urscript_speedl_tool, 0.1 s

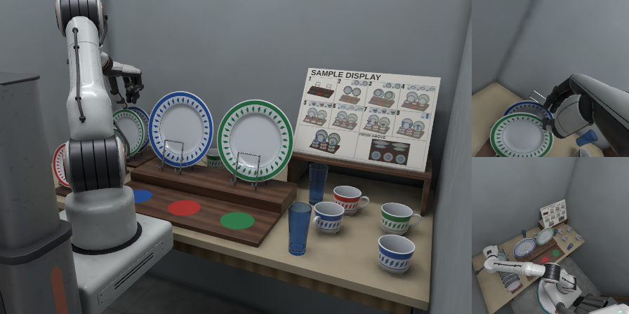R -419 365 1580, 13 96 24, 42 -27 87, 22, tips 22 44 177, 34 88 178, 9 88 178, -14 57 93, -30 55 84. Base. Camera 1367, 0 35 94, 100 -1 0

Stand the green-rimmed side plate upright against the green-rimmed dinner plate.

speedl(in_tool([0.008, -0.003, -0.001, 0.00, 0.00, 0.00]), a=5)
rq_move(213)
set_thumb([0.000, 0.000, 0.000])
set_index([0.000, 0.000, 0.000])
set_middle([0.000, 0.000, 0.000])
set_ring([0.000, 0.000, 0.000])
set_little([0.000, 0.000, 0.000])
set_base([0.000, 0.000, 0.00])
